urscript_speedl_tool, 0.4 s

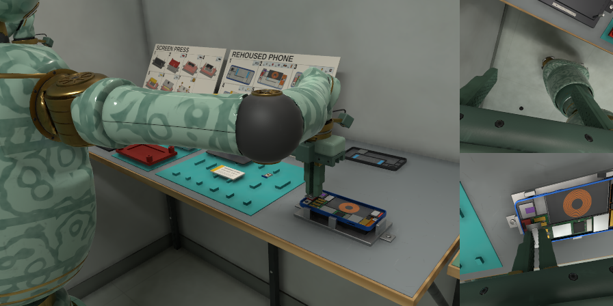R 149 403 752, -1 100 0, 71 0 -70, 8. L -599 251 1197, 0 100 0, 82 0 -57, 110. Base. Camera 463, -3 38 92, 100 7 0

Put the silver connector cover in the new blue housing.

speedl(in_tool([-0.004, 0.021, 0.013, 0.00, 0.00, 0.00]), a=5) # right
rq_move(238) # right
speedl(in_tool([0.000, 0.000, 0.000, 0.00, 0.00, 0.00]), a=5) # left
rq_move(0) # left
set_base([0.000, 0.000, 0.000])
